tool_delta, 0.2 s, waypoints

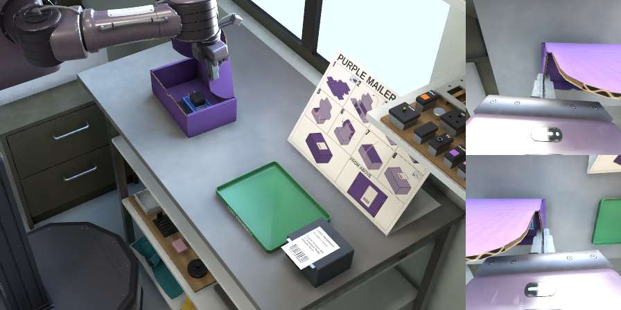R -45 1086 1443, 10 99 6, 57 -1 -82, 2. L -164 1086 1644, 9 99 6, 44 1 -90, 2. Base. Camera 1282, 1 69 72, 100 -1 0

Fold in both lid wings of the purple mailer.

R482492511500518512498 L482507510501517488498 B500500500
